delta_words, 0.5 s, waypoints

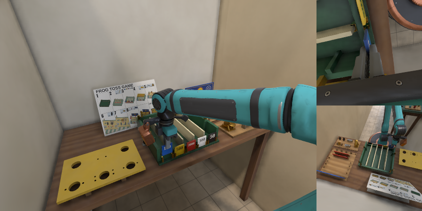R 14 455 526, 0 100 1, 41 0 -91, 4. Base. Camera 1354, -2 43 90, 100 6 0

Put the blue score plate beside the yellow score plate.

R down 30 tipaway 0 close 4 B500500500
